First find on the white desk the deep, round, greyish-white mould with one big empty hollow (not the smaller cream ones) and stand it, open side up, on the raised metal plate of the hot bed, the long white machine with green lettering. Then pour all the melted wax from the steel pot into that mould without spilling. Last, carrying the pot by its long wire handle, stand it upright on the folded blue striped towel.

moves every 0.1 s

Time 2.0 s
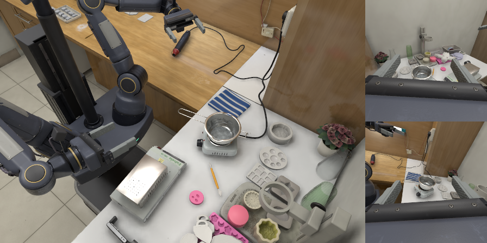C552 R458646354573513567567467433110e356613359 L505642465542508410409508458110e410620488

hold
R499501497500501501500 L503502499500499501500
R497502491500503503500 L507506497501498501500
R493505481500506506500 L515512492502496502500
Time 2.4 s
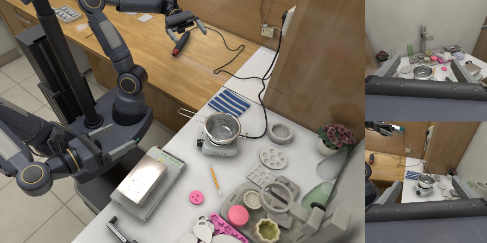C552 R457647351575515565566469431110e356613360 L507644464544510411410507456110e411620488

R489509471501509510500 L524520488503493504500
R487511464501511513500 L532526485503491506500
R486512460501511514500 L537530483504490507500
R485512459501512514500 L539531482505489507500
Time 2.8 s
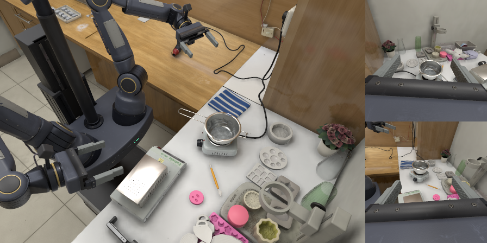C552 R452652335580529552558482421110e355613361 L522655457554519418416502445110e419616486

R485512460500512514500 L538531482505489506500
R484512460500512514500 L538531483504489506500
R484513460501513515500 L539532482504488507500
R484512462501512514500 L538532482505488507500
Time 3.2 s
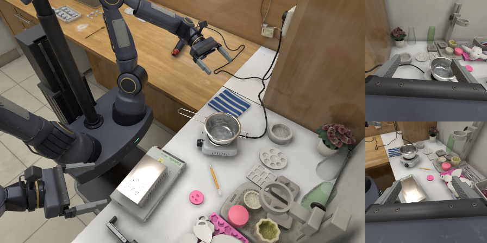C552 R445657317580546537545494411110e358613361 L539669449564530429427498432110e431613486

R484511462500511513500 L538532482505489507500
R488509471500509510500 L537531483504489506500
R491506480500507507500 L538531483504489506500
R495503489500504504500 L537530484504489507500
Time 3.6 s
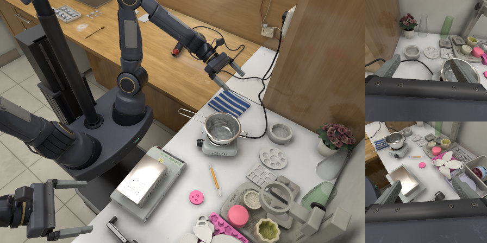C552 R440660306577557528534500406110e361612358 L555683442571541442439496421110e449612484

R498501496 L538531483505488507500
L537530483505489506500
L537531483504489506500
L537530484504489506500
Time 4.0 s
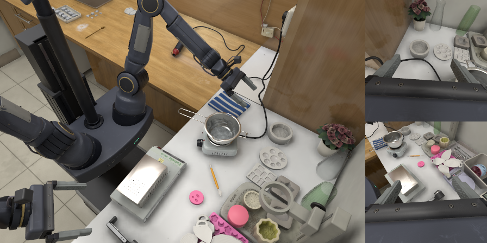C552 R440661305577557528534500406110e361612358 L572697434574552458453495412110e470614477

L537531483505489506500
L536529484505489506500
L536529483504489506500
L534527484504489506500
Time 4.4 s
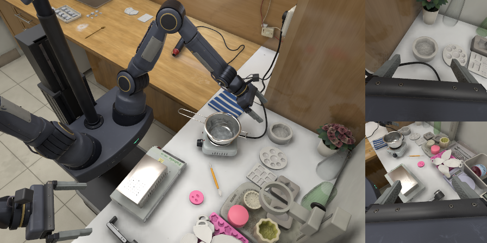C552 R440661305577557528534500406110e361612358 L587711427574562473468498405110e487620461

L532526485504490505500
L525518489503493504500
L517512493502495502500
L509505497501497501500
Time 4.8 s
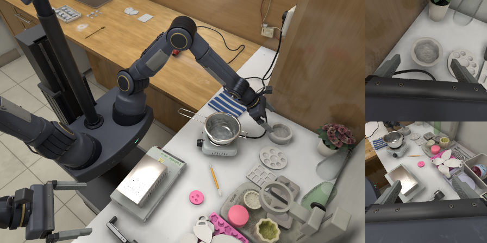C552 R440661305577557528534500406110e361612358 L597719423572567483477500403110e497627447

L502501498
hold
hold
hold
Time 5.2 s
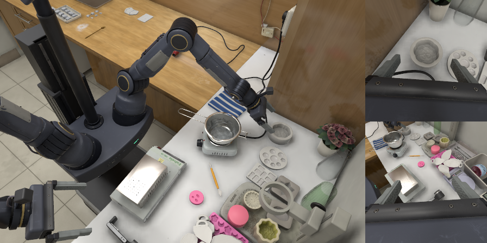C552 R440661305577557528534500406110e361612358 L597719422572567484478500403110e498628446

hold
L500499501
R499499501 L500498502
hold
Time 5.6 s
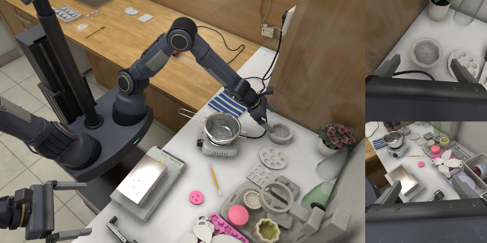C552 R440661305577557528534500406110e361612358 L597719423572567484478500403110e498628446

hold
hold
L503504499
L507511498
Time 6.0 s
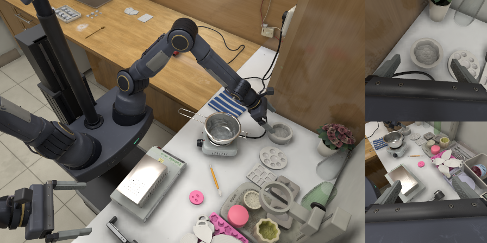C552 R440661306577557528534500406110e361612358 L598720422572567484478500403110e498628446

L512520496
L516525495
L518526494
L517522496
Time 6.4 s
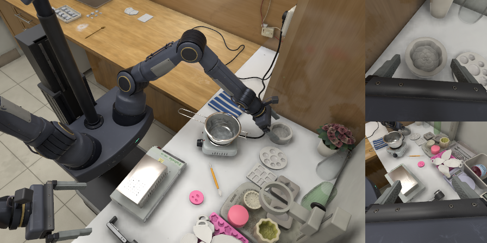C552 R440661306577557528534500406110e361612358 L606731420572567484478500403110e506637442

L516519496
L514515497
L512512497
L509508498
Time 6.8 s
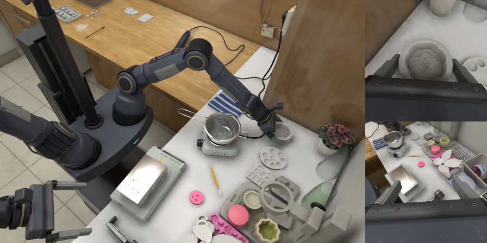C552 R440661306577557528534500406110e361612358 L612738419572567484478500403110e512645441

L505504499
hold
hold
L499498501500500500496
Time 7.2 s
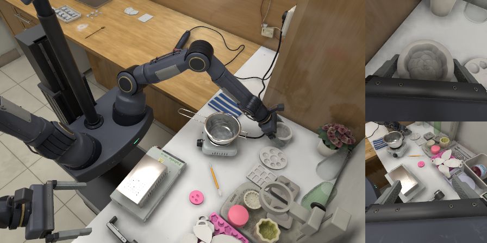C552 R440661306577557528534500406110e361612358 L613739418572567483478500403110e513647441

hold
hold
hold
hold
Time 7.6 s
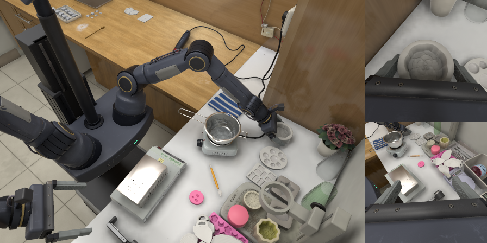C552 R440661306577557528534500406110e361612358 L613738418572567484478500403106e513647441

L499500500500500500496
hold
L499499500500500500496
hold
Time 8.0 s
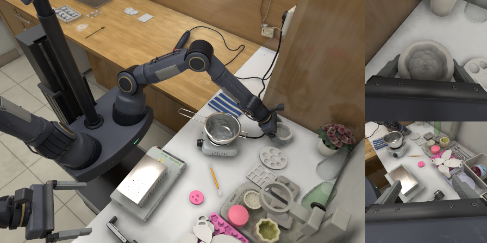C552 R440661306577557528534500406110e361612358 L613739419572567484478500403101e513647441

hold
L499499500499500499496
hold
L499499501500500500496
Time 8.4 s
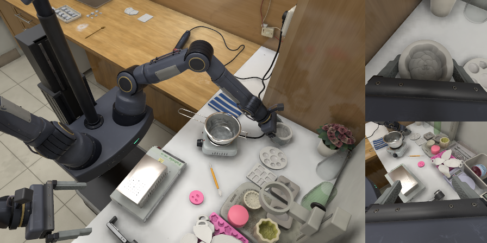C552 R440661306577557528534500406110e361612358 L613739418573567483478500403099e513647441

hold
L500499501500500500506
L500498500
L500493500
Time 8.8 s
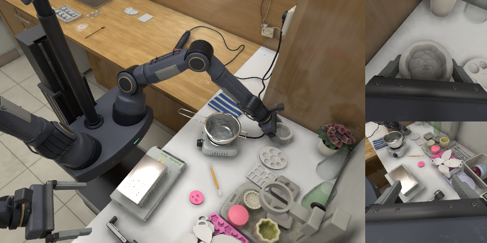C552 R440661306577557528534500406110e361612358 L613738418572567483478500403097e513647441

L499484500500500500506
L497471499
L495460497
L491454492500501500500
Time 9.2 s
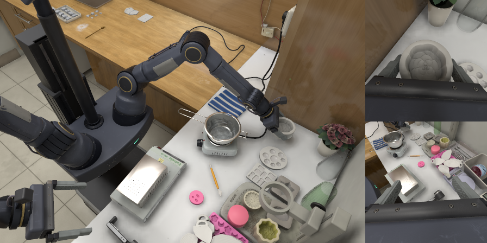C552 R440661306577557528534500406110e361612359 L611725417572567483478500403097e510640445

L486453488500503500500
L481454483500504500500
L477456480500504500500
L473459477500504500500
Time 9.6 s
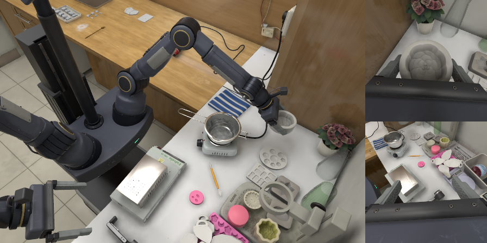C552 R440661306577557528534500406110e361612358 L603706410571567480472500404097e500629450

L469463475499505500500
L464468473499506500500
L460474472500506500500
L457483472500506500500
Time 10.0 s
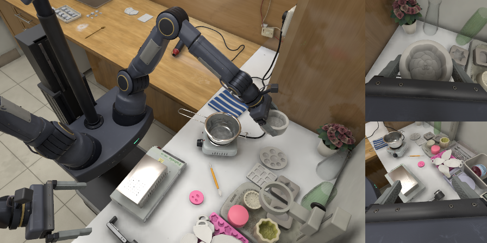C552 R440661306577557528534500406110e361612358 L587694398569567473464500407097e489621452

L455489471500506500500
L453495472500506500500
L452498473500507500500
L452499474500507500500
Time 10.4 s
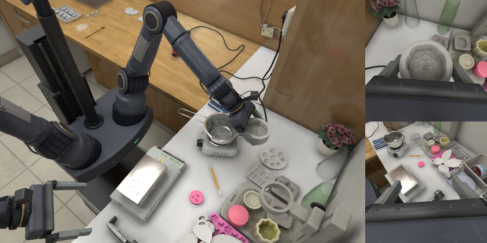C552 R440661305577557528534500406110e361612358 L567692385567567467455500411097e479615451

L452499474500506500500
L452501475500506500500
L451501476500507500500
L451501478500506500500
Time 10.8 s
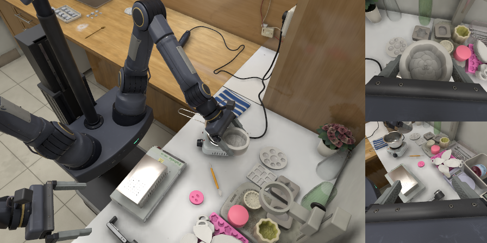C552 R440661305577557528534500406110e361612358 L546692374563566460447500415097e470612450

L449501479500506501500
L449502481500506501500
L448503482500506500500
L448504483500506500500
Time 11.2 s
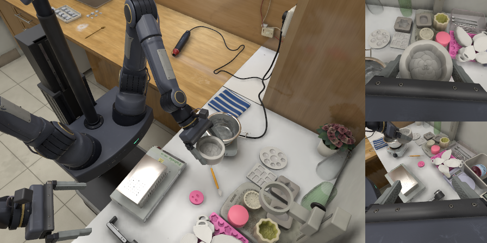C552 R440661305577557528534500406110e361612358 L524694365559567455440500420097e463610450

L449504484500506500500
L448504485500506500500
L448504486500506500500e485498493
L449505486500506500500e484498491
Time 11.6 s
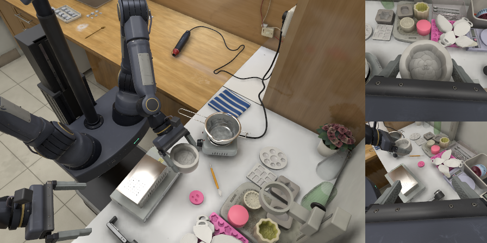C552 R440661305577557528534500406110e361612358 L501696358555567450433501426097e457609448

L450505486500506500500e485499490
L452506487500505501500
L456507490499505501500
L458510492499505500500
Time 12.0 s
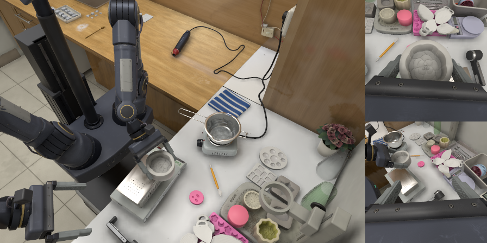C552 R440661305577557528534500406110e361612358 L481699352551567446427500432097e451608444

L462511494500504500500
L464512495500504500500
L469513496500503500500
L479515497500502500500
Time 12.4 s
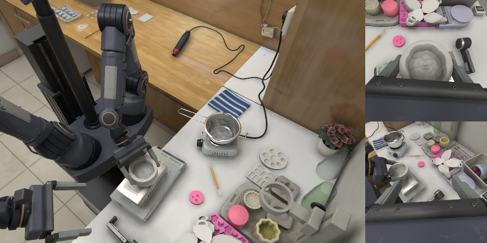C552 R440661305577557528534500406110e361612358 L466705349548567443424500435097e444609438

L489515499
L495513501
L498510502
L500506502
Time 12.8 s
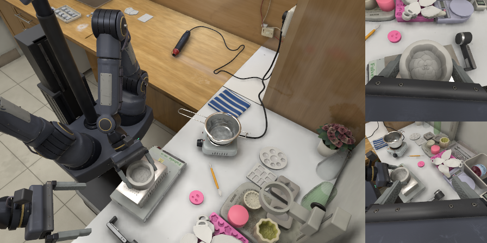C552 R440661305577557528534500406110e361612358 L464711349548567443424500436097e441611432

hold
hold
L500501501500500500513
hold
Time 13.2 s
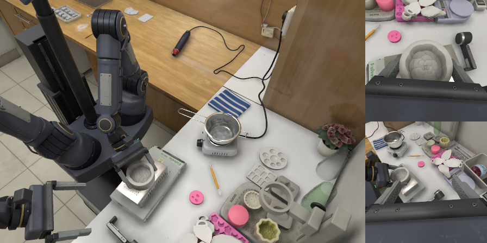C552 R440661305577557528534500406110e361612358 L464711349548567443423500436097e441611432

hold
hold
hold
hold
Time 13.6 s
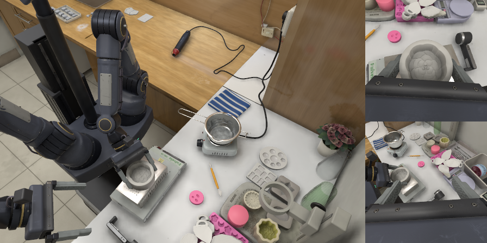C552 R440661305577557528534500406110e361612358 L464711349548567443423500436102e441611432

hold
hold
hold
hold
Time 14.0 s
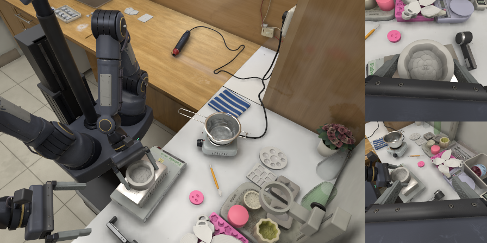C552 R440661305577557528534500406110e361612358 L464711349548567443423500436110e441611431

L498493504
L495486508
L492476514
L491468521500500500497
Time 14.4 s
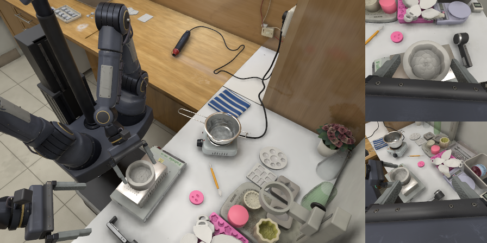C552 R440661305577557528534500406110e361612358 L462704353548567443423500436110e443609438

L498465528500499500500
L508468534500497500500
L521476538500496500496
L531483540500496500496
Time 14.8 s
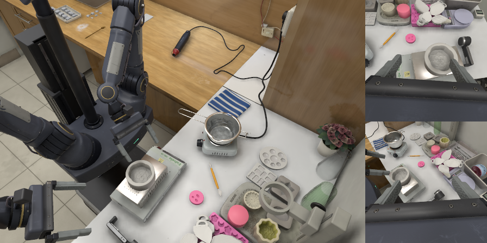C552 R440661305577557528534500406110e361612358 L467692368550567445426500433103e452608460

L536488541500495500496
L539492542501494500496
L539496542501492500496
L539498542500491500496
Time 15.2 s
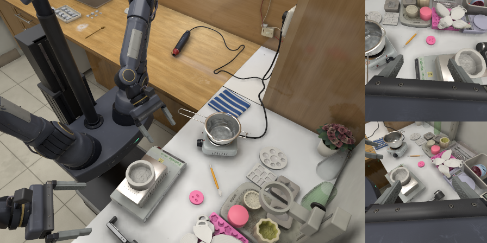C552 R440661305577557528534500406110e361612358 L484689386555567450433500426095e461613482

L539501542500490500496
L538505542500488499496e509518535
L539508543500487499496
L538509541500487499496
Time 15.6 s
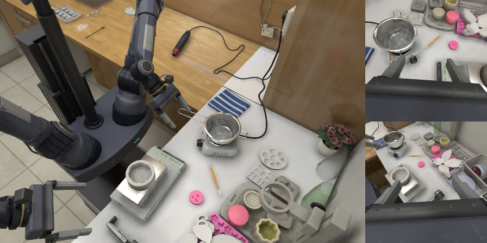C552 R440661306577557528534500406110e361612358 L500691404562567460446500416087e465621498

L537510540500486499496
L532509536500487499496
L523507526500491500496
L515504516500494500496e499504506
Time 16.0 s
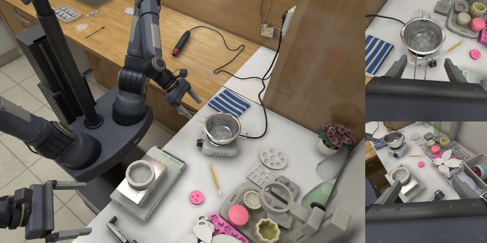C552 R440661306577557528534500406110e361612358 L513695417568567470460500408079e462625506

L507501507500497499496e501501502
L502500502500499499496
L499499501500500500496
L499499500500500500496
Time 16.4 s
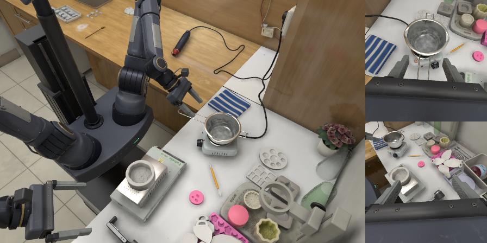C552 R440661306577557528534500406110e361612358 L513695418569566471461500408071e462626507

L500500500500500500495
L502505500
L504512499500501500495
L506521498
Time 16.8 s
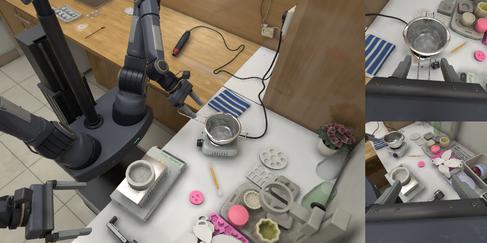C552 R440661306577557528534500406110e361612358 L515699418569566470460500408063e462624504

L508527498500501499495
L508527498
L506523498500501500497
L505518498
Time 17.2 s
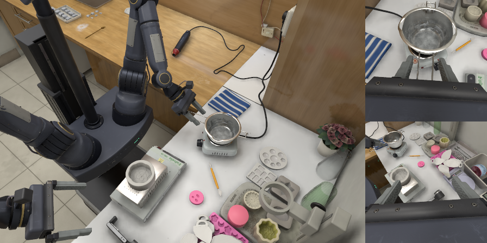C552 R440661306577557528534500406110e361612358 L518710417569566470459500409055e461614487

L503513499
L501506500
hold
hold
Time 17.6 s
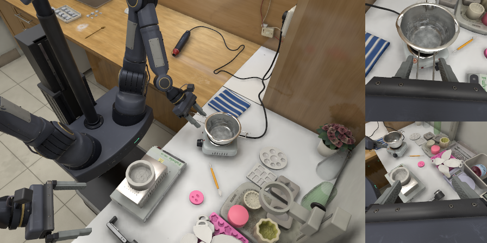C552 R440661306577557528534500406110e361612358 L519713416569566470459500409055e461612479

L500500501500500500460
L500500501500500500460
L500499500500500500460
hold
